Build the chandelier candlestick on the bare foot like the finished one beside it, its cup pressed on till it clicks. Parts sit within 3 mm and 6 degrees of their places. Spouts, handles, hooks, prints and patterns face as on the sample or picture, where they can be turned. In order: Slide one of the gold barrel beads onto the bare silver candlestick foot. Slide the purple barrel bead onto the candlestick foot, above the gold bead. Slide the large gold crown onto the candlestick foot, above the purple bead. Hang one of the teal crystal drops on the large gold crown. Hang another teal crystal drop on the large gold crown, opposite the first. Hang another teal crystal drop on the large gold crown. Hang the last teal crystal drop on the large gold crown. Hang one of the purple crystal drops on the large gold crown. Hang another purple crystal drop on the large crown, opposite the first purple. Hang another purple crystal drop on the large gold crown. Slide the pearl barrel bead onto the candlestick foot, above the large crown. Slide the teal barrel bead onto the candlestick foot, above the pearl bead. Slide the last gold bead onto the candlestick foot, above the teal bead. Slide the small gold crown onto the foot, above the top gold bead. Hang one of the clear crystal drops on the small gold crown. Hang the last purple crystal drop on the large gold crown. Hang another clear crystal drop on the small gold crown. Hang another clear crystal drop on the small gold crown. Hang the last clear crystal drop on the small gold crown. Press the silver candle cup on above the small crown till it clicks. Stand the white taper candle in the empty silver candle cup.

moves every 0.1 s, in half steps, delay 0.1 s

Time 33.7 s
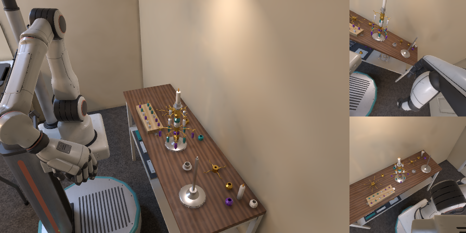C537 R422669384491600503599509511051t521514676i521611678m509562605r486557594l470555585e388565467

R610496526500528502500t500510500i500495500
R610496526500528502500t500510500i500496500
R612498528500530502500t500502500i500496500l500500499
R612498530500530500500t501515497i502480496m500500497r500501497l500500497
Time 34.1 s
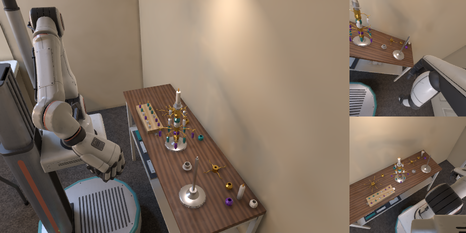C537 R446668389487599508599514490035t521526677i521604678m509562605r486557594l470555585e385565472

R613496532500528498500t500502500i500499500m500500501r500501500l500500499
R610496530500526498500t500509499i500494499m501500500r500500499
R610498530502528498500t499497502i498510502m500500502r500500502l500500501
R608498531501528496500i499506501
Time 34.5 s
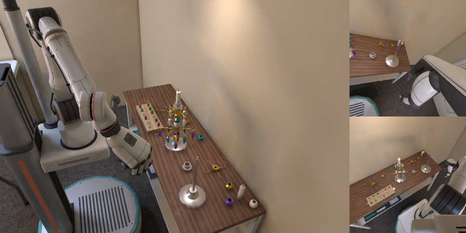C537 R470668396486598512594517470024t521533676i522596677m509562605r486557593l470555584e384565469

R610500530499526494500t500497501r500500501
R608502529499526494500i500502500
R610502528501528496500
R610504528501528496500
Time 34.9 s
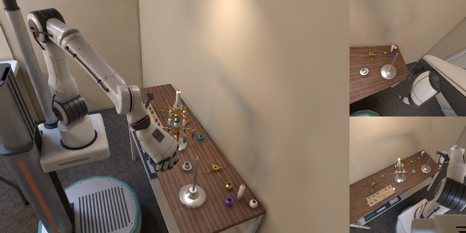C537 R494668403490598515586516452030t521531677i521602678m509562605r486557594l469555584e390565463

R609508524499528494500
R609514522498528492500
R610518518498530492500
R609524514498532492500
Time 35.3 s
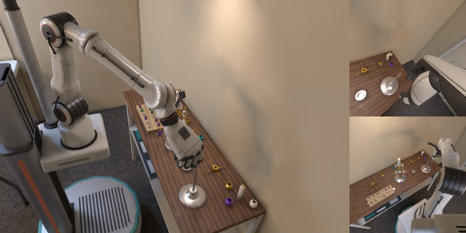C537 R518671408496598517574514435029t521531677i522602678m509562605r486557594l469555584e403566456

R610532510498534492500
R606540507498534490500
R601552506498538488500
R593562507498540488500
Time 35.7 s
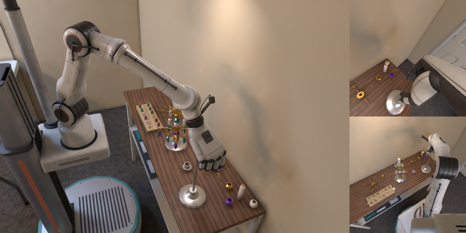C537 R542678410505598517556511418029t521531677i522602678m509562605r486557594l469555584e422572452

R582574514497540486500
R570582520497542484500
R559590529496542482500
R550590533496540482500
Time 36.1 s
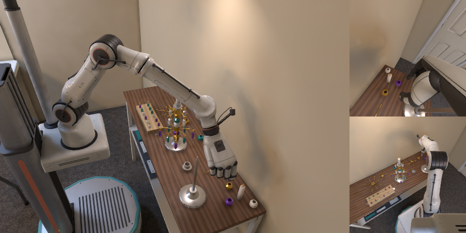C537 R560695413519597513530507405029t521531677i522602678m509562605r486557594l469555584e441583452

R538590535496538480500
R529584533494534481500
R519570531494528483500
R513556526493522485500
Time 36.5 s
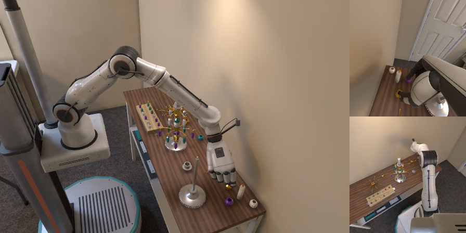C537 R569713420533594504504503400029t521531677i522602678m509562605r486557594l469555584e455595457

R508536517496516491500
R502518508499508494500
R498504502
hold
